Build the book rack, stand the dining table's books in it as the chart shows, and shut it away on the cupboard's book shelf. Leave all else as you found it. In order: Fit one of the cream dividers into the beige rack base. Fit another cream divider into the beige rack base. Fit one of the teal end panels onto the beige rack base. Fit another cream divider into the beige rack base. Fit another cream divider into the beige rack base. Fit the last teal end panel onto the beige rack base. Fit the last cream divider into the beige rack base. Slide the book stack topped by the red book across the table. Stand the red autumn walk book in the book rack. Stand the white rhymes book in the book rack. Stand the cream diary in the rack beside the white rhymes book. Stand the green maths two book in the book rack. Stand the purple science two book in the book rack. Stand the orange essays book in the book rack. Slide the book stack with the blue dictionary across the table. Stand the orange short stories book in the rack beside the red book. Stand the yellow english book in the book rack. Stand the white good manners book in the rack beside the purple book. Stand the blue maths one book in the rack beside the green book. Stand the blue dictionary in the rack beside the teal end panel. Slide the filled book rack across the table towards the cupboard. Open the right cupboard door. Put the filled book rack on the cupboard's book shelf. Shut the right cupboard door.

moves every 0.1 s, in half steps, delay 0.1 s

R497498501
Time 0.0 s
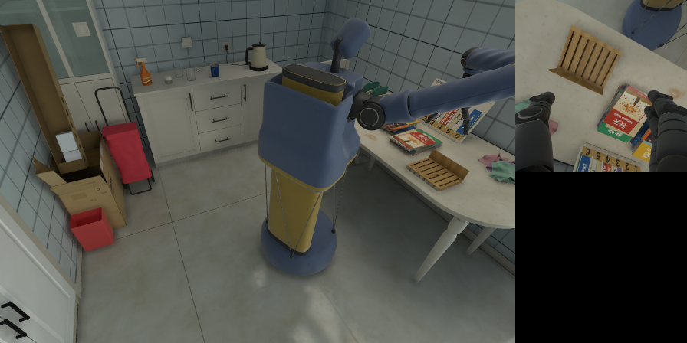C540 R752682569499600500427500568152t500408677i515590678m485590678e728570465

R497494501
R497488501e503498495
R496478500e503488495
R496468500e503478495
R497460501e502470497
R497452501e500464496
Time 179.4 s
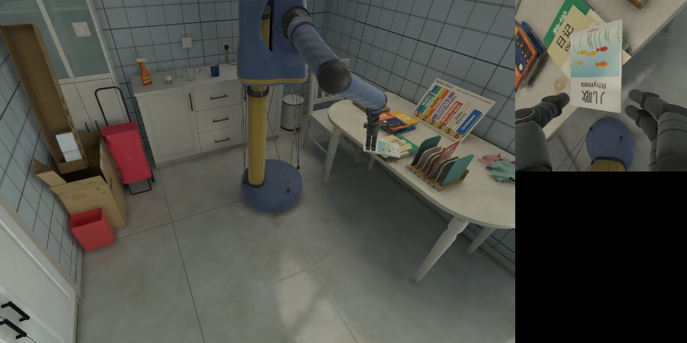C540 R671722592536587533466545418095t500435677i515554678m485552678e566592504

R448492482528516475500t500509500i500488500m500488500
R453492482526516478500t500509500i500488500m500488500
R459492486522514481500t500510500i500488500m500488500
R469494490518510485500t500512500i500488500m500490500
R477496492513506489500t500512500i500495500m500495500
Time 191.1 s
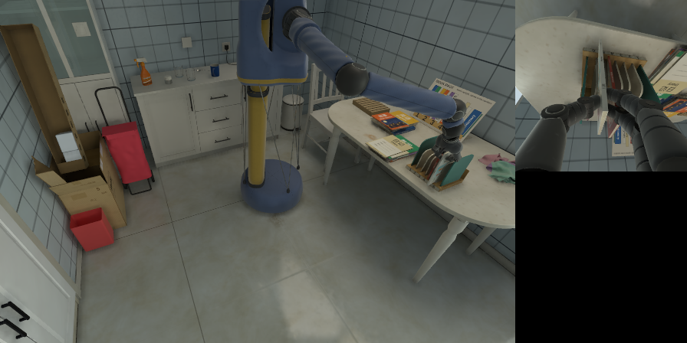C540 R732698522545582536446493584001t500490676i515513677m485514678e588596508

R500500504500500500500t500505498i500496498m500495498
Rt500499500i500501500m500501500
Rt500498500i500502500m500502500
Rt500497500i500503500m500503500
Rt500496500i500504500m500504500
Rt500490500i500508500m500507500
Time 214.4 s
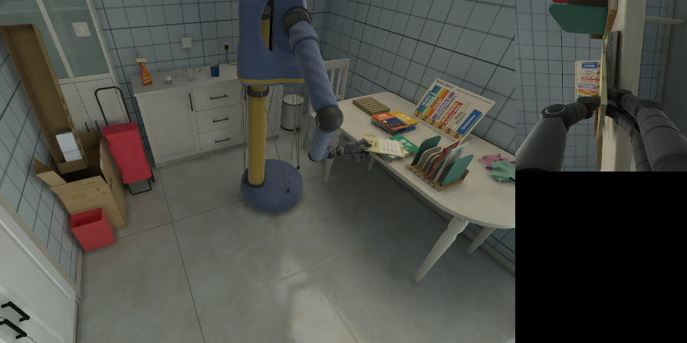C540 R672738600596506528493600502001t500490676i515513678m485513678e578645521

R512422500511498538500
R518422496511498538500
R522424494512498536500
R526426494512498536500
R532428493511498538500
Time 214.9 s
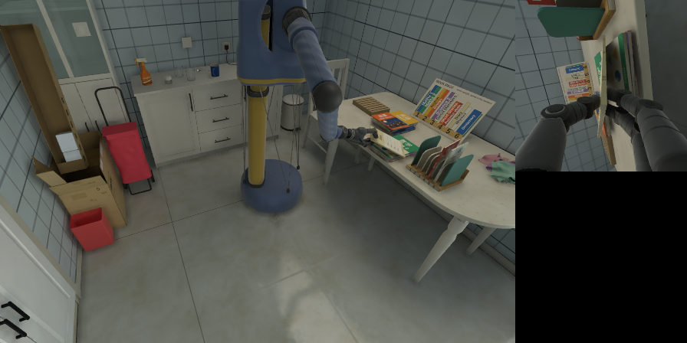C540 R677720599589535530461591511001t500490676i515513678m485513678e568614508

R535430490511498538500
R541432489511498538500
R544438488511498538500
R547440485511500538500
R552444486511500538500
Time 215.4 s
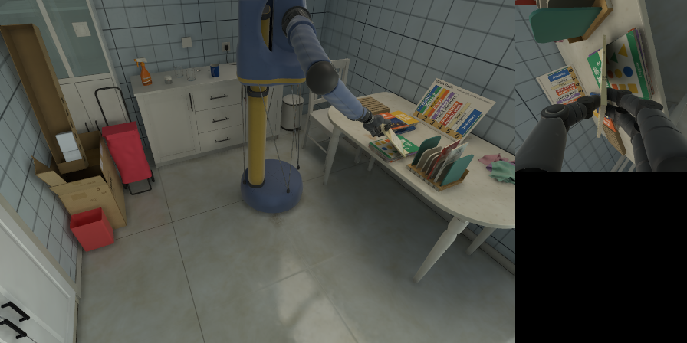C540 R687705597573559535433572518001t500490676i515513678m485513678e558593503

R554446485511500538500
R558452482511500538500
R560456483511500538500
R563460485511500538500
R566460484511500538500e595510515
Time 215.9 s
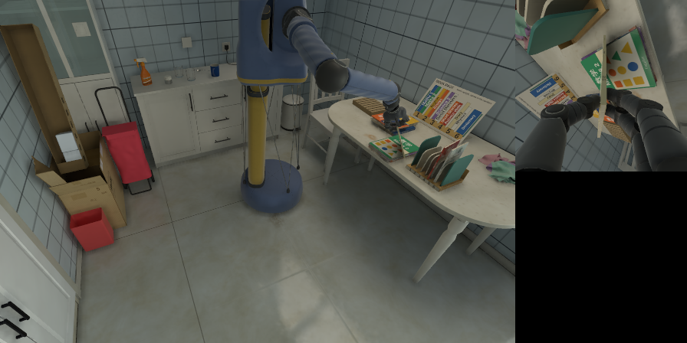C540 R701695592550576541413544524001t500490676i515513678m485513678e567592504

R567462483511500538500e604508520
R563462483512500536500e600502522
R528468479511508529500e557502514
R486472472511518522500e498494499
R438480463513526514500e434482483
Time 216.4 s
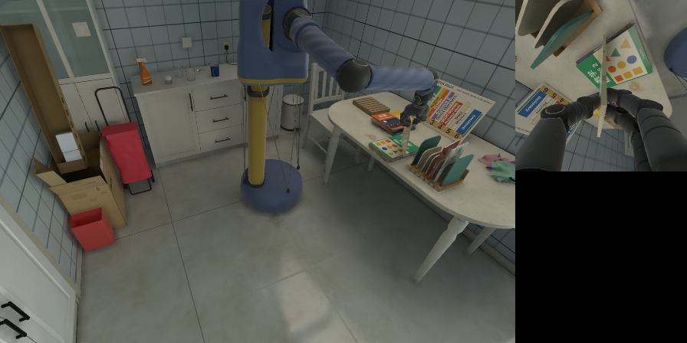C540 R713688586527583548406513531001t500490676i515513678m485513678e588593508

R412486457514532508500
R399490455514536503500
R405492453514536503500
R413496446514534503500
R421502437512534502500
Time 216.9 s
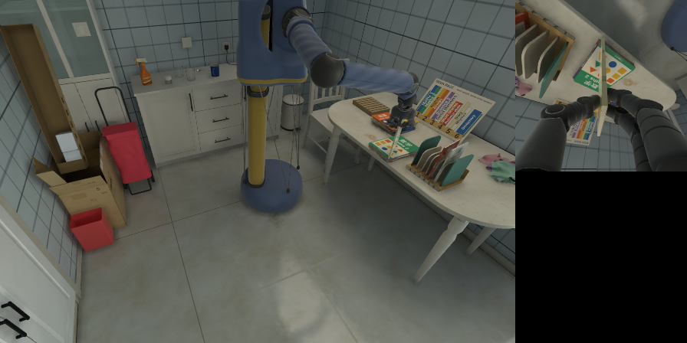C540 R691685574536580548419502558001t500490676i515513678m485513678e562586503

R431508422509532500500
R440512411507532499500
R448514404508530498500
R454516403508530498500e432474510
R474512400506526497500e454486508
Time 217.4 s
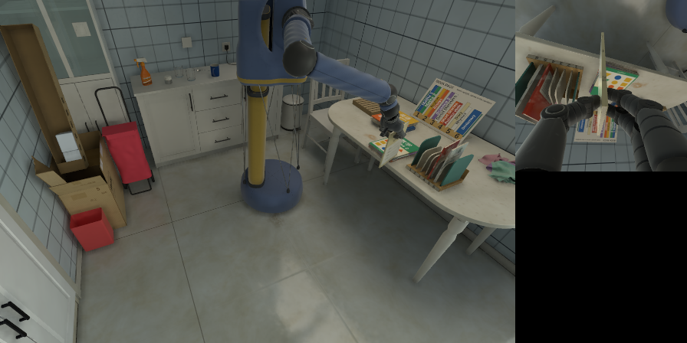C540 R676689552549576542439496579001t500490676i515513678m485513678e535576504

R495508399505524496500e472496505
R518506400505518496500
R534500402503514495500
R536496417502510497500
R530496434501508498500
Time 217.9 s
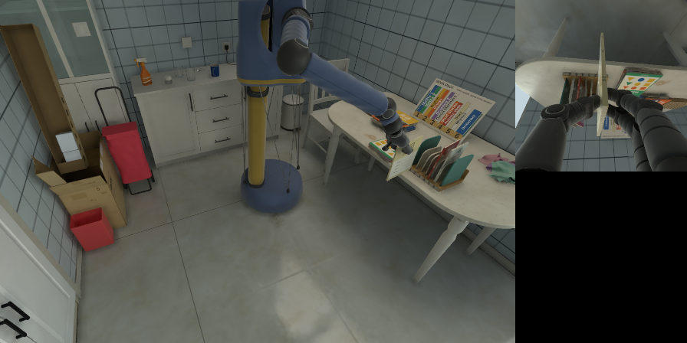C540 R679691525558573536453494588001t500490676i515513678m485513678e530575504

R520494452499508497500
R513494468499506497500
R505494482
R504496493
hold
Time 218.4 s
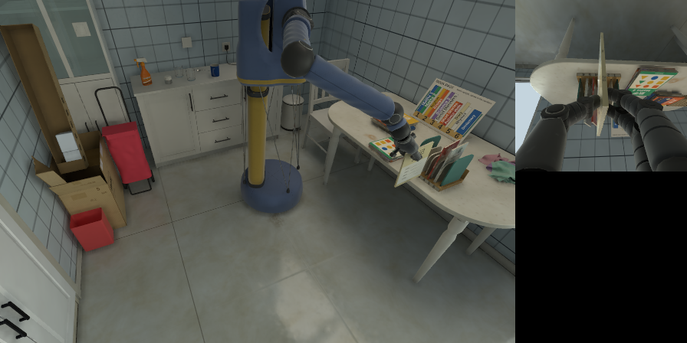C540 R684691514560573534457494590001t500490676i515513678m485513678e534577504

R499496502
hold
hold
R502514485503500490500
R505534466505500482500
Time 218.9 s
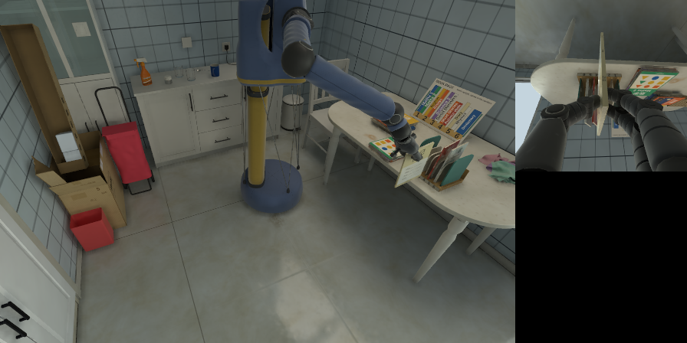C540 R684691514560572534457494590001t500490676i515513677m485513678e534577504

R509544459505498480500
R516538468504498481500
R526522490
R537504512
R541492521499502497500
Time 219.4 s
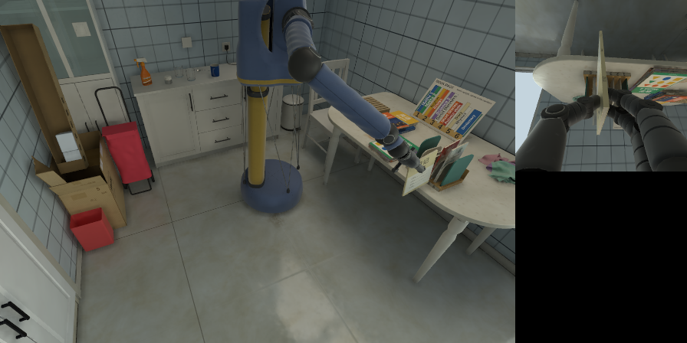C540 R690701507568563537455496589001t500490676i515513677m485513678e540581503

R537492521
R531492518
R528490516
R530488519
R534484521
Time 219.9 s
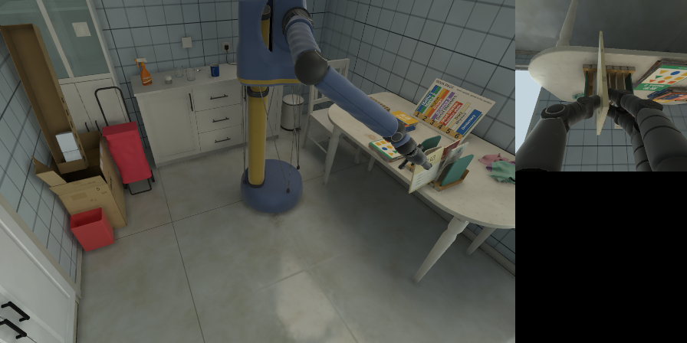C540 R699700512569563537456496590001t500490676i515513677m485513678e546583503

R540482523
R543482522499500502500
R552478527496500511500t500519490m500481491
R558470528490500522500
R562466533486500529500e586514502
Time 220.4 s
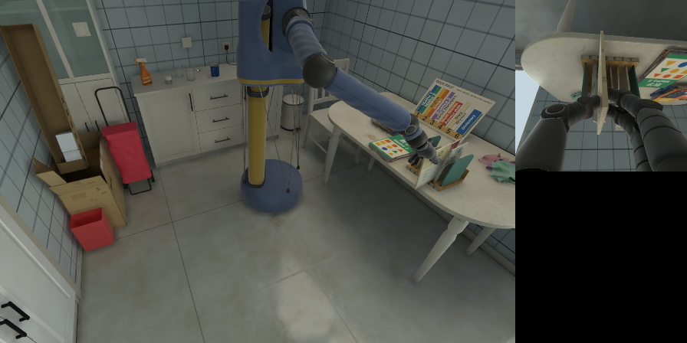C540 R711696517565567535456496590001t500490676i515513677m485513678e554586503

R560470532486500529500e598510505
R552480527490500522500
R538490519494500515500
R523494515497500510500
R516498512497500505500
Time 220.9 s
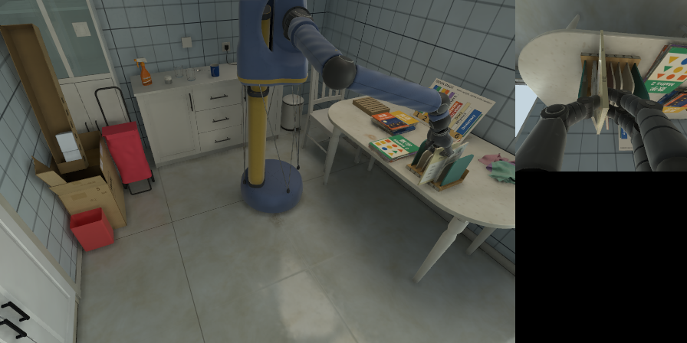C540 R724692523550581529456495590001t500490676i515513677m485513678e573589505

R511500509
R508500507499500502500
hold
hold
hold
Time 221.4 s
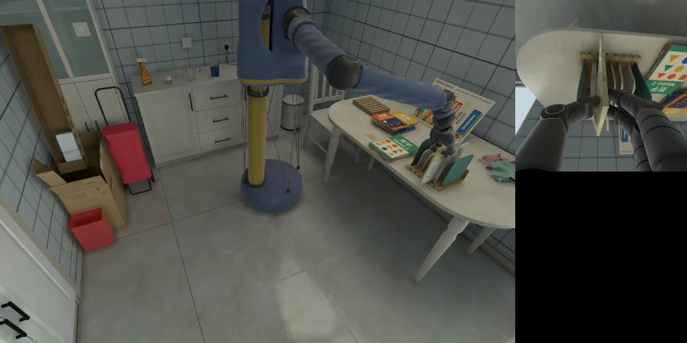C540 R726692524548583528456495590001t500490676i515513677m485513678e578589506

R498502503t500514494i500487495m500486494
Rt500505498i500496498m500495498
Rt500499500i500501500m500501500
Rt500498500i500502500m500502500
Rt500497500i500503500m500503500
Rt500496500i500504500m500504500
Rt500490500i500508500m500508500
Ri500505500m500505500
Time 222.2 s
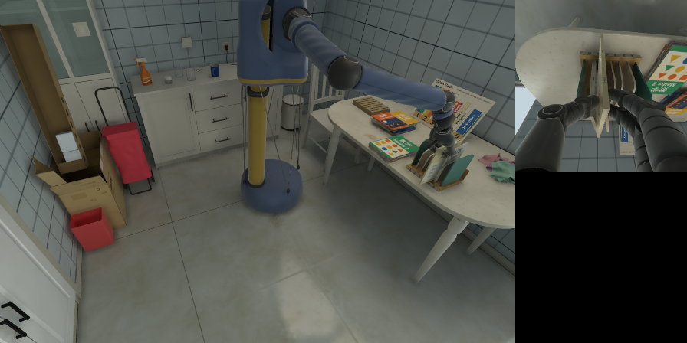C540 R726693525548583528456495590009t500485676i515517678m485517678e578589506

hold
hold
R492496498
R460500482
R427506463t500503500i500497500m500496500
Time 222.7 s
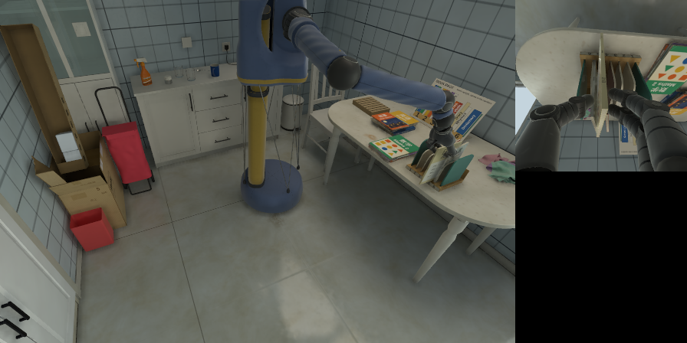C540 R726693524549583528456495590022t500477676i515521678m485522678e577589505

R420524459502500492500t500504500i500496500m500495500
R436546471505502482500t500504500i500496500m500495500
R462570486509502473500t500504500i500496500m500495500
R479586497511502467500t500504500i500496500m500495500
R487592499512502463500t500504500i500496500m500495500
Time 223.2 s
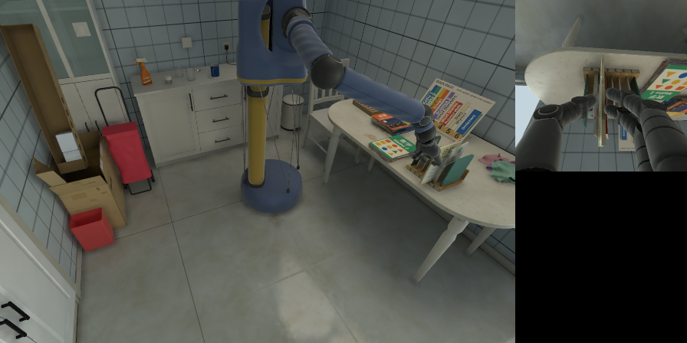C540 R711702516557576530457497590013t500481676i515517678m485516678e561588503

R487592499512504463500t500504500i500496500m500495500
R486590501512504463500t500504500i500496500m500495500
R488588505511504465500t500504500i500496500m500495500
R500588509508502474500t500504500i500496500e566578517
R515586513t500504500i500496500
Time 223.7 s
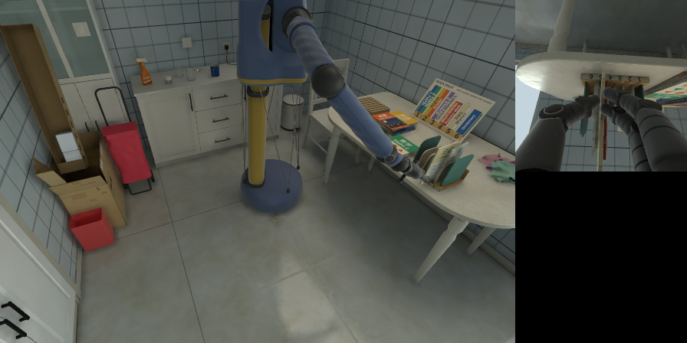C540 R708725516577553536458500591000t500488676i515511678m485509678e565598504

R535560520t500503499i500498499m500497499
R544528525t500509496i500493497m500492496
R552502527t500516492i500487495m500486494
R553494528t500518491i500486494m500485493
R551494524t500511495i500492497m500491496
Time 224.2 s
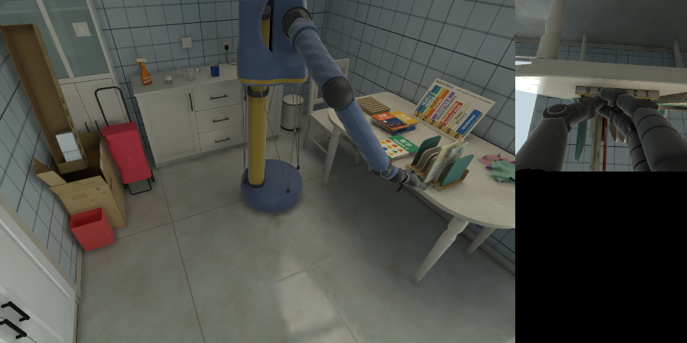C540 R717739520580548537458500591000t500494675i515505676m485504677e578610508

R549496523t500505497i500497498m500496498
R534498517t500499500i500502501m500501500
R519496511t500498501i500503501m500502501
R506494506t500499500
Ri500501500
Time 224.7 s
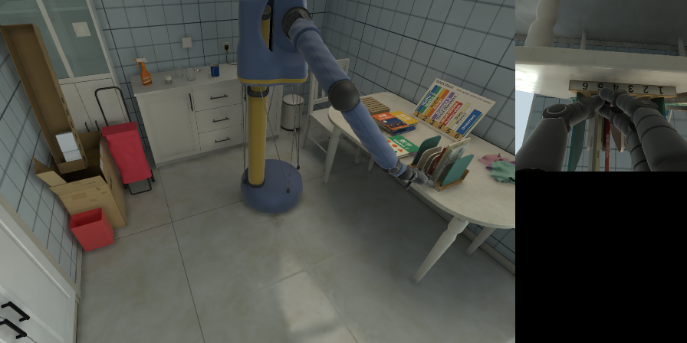C540 R728739525580548536459500591000t500492675i515506677m485505677e584613510

hold
hold
R484494496
R468488491t500498500i500501500m500502500
R446472497498500503500t500489501i500511501m500512500
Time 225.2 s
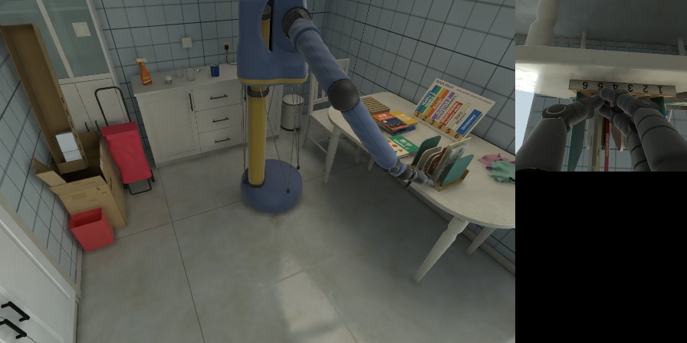C540 R726738524580548536459500591000t500492675i515507677m485505678e584613510

R436456519496500511500t500480502i500520501m500524501
R439454551493500521500t500473501i500523501m500530501
R451462583489500528500t500471500i500525500m500530500
R457470600487500532500t500471500i500527501m500527500
R460472604486498533500t500472500i500531500m500528500
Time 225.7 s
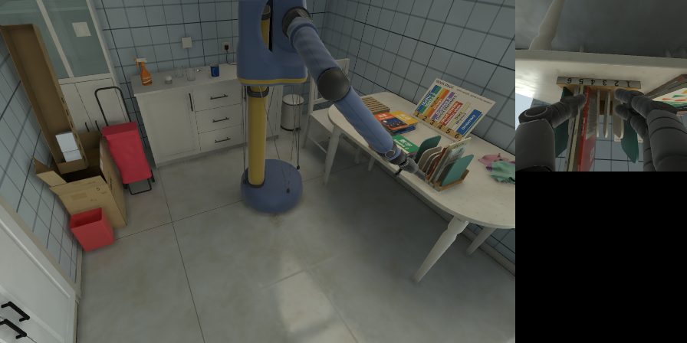C540 R713731533574559532460500591048t500463677i515531678m485536679e571600505

R459474601488498534500t500476500i500532500m500528500e504474497
R458474603488498534500t500476499i500527499m500524499
R457472604487500536500t500473499i500528499m500526499
R458472607487500536500t500474497i500523497m500522497
R463472603488500534500t500475492i500527490m500527490
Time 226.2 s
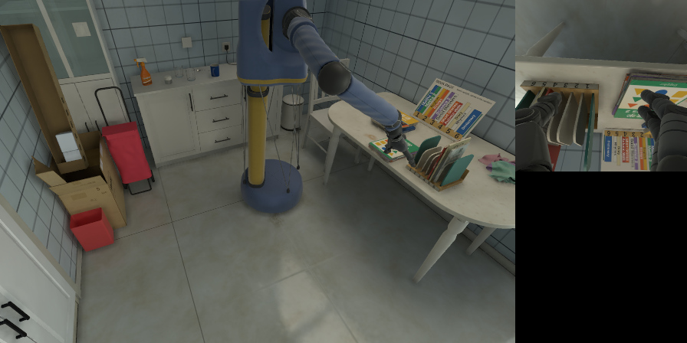C540 R700724560551583523460500592146t500415677i515583679m485583678e570594504

R464474604487498536500t500478487i500526485m500527485
R476478604487498536500t500482487i500521487m500521487
R491484601486500538500t500488491
R517490592485500535500t500494496
R537494585486500533500t500498498i500501499
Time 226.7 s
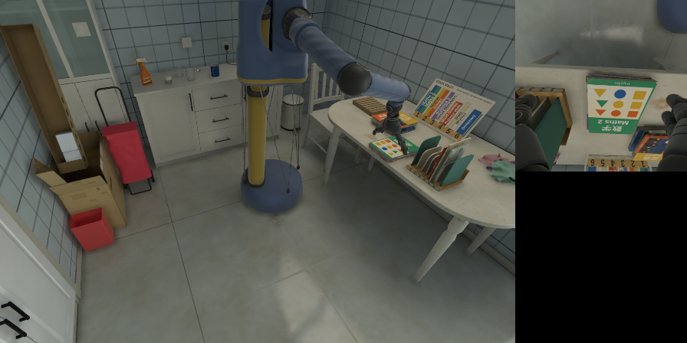C540 R693720585525596512460499592152t500386661i515613663m485613663e591597509

R547498579488500530500
R551500568490500526500
R542502551491500520500e616506568
R531500538492502514500
R518498524495500509500
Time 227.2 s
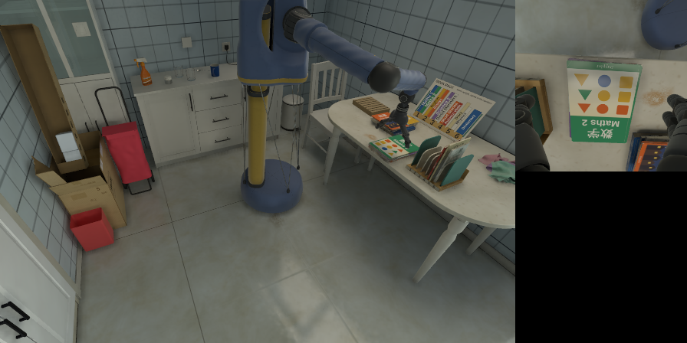C540 R704721601503600503460498592152t500385660i515614663m485614663e626601526

R508500514497500505500
hold
hold
hold
R504502505
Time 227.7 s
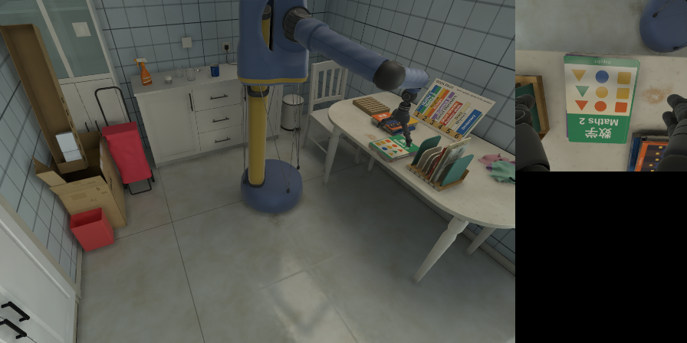C540 R706721604500600501460499592152t500385660i515614663m485614663e633601531

R528532516
R550564526
R558578528497500501500
R551574524
R530562517
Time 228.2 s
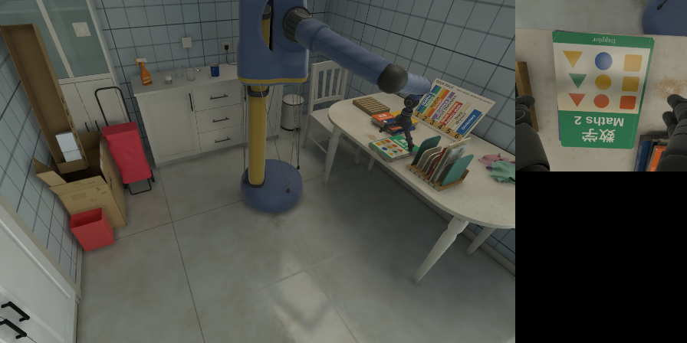C540 R716734608499600500460499592152t500385660i515614663m485614663e641607539

R508546507
R497524501
hold
hold
Rt500503503i500496503m500495503
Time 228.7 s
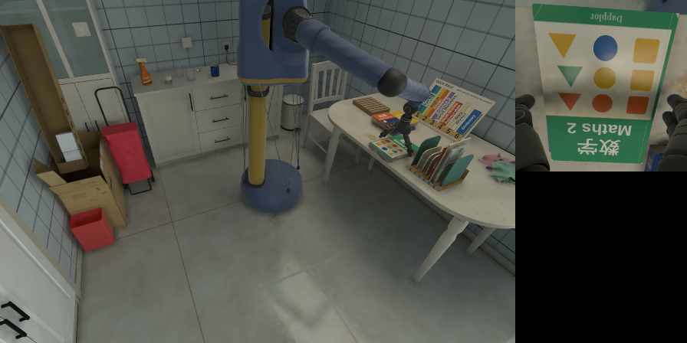C540 R718743609499600500460499592152t500385660i515614663m485614663e645613543

Rt500511509i500488509m500488509
Rt500512509m500488509
Rt500512509i500488508m500488509
Rt500511507i500493504m500489507
Rt500499500i500499501m500498501
